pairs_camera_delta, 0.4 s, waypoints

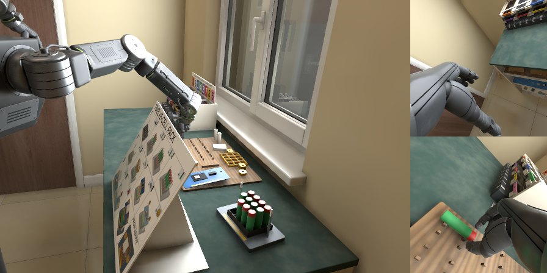R -106 2 1230, -6 93 37, -31 -37 88, 15, tips 13 20 105, 13 58 105, 5 37 62, -8 34 56, -18 33 50. L -684 -333 1117, -6 93 37, -28 34 -90, 81, tips 13 10 103, 18 -89 104, 3 -90 105, -11 -90 102, -24 -88 86. Base. Camera 500, 6 -92 -38

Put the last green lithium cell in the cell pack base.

R: position x=+0 y=+7 z=+3 rotation rx=+0.3 ry=+0.9 rz=+0.3 thumb thumb_x=+0 thumb_y=+1 thumb_z=-1 index index_x=+0 index_y=-1 index_z=+0 middle middle_x=+0 middle_y=+0 middle_z=+0 ring ring_x=+0 ring_y=+0 ring_z=+0 little little_x=+0 little_y=+0 little_z=+0 | L: position x=+1 y=+0 z=+0 rotation rx=+0.1 ry=+0.0 rz=+0.0 | base forward=+0 left=+0 turn_left=+0.1
